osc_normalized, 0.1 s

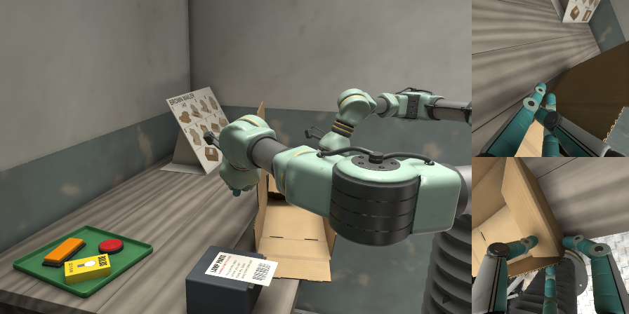R 532 -156 891, 29 24 -93, -59 -71 -37, 46, tips 0 -31 147, 26 16 146, -27 16 147. L 648 141 969, 39 -69 -61, 11 -63 77, 28, tips 0 -33 130, 11 -11 155, -15 -8 155. Base. Camera 277 908 1286, 42 -86 -29, -90 -44 0

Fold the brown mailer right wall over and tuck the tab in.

[-0.002, 0.001, -0.012, -0.038, 0.021, -0.013, 0.35, 0.000, 0.000, 0.000, 0.000, 0.000, 0.000, 0.000, 0.000, 0.000, 0.000, 0.000, 0.000, 0.000, 0.000, 0.000, 0.60, 0.000, 0.000, 0.000, 0.000, 0.000, 0.000, 0.000, 0.000, 0.000, 0.000, 0.000, 0.000]
